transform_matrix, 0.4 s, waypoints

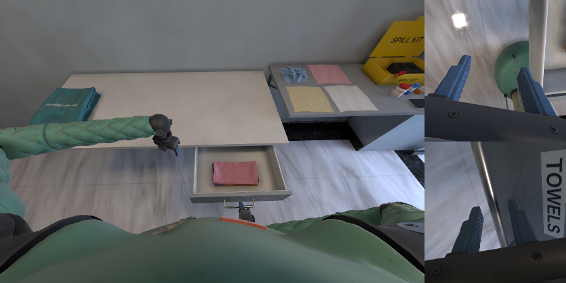R 288 -154 696, 71 2 -71, 71 2 71, 33. L 520 209 901, 0 -1 -100, -34 -94 1, 60. Base. Head 0 56. Camera 129 1 1580, 55 0 -83, 0 -100 0
right matrix: -0.030 0.706 0.708 0.288 1.000 0.022 0.019 -0.154 -0.002 0.708 -0.706 0.696; gripper: 0.033
left matrix: 0.941 -0.338 -0.005 0.520 -0.338 -0.941 -0.009 0.209 -0.002 0.010 -1.000 0.901; gripper: 0.060
base: 0.000 0.000 0.000
head: -0.001 0.979

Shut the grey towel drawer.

right matrix: -0.029 0.706 0.708 0.301 1.000 0.022 0.020 -0.152 -0.002 0.708 -0.706 0.686; gripper: 0.024
head: 0.000 0.978
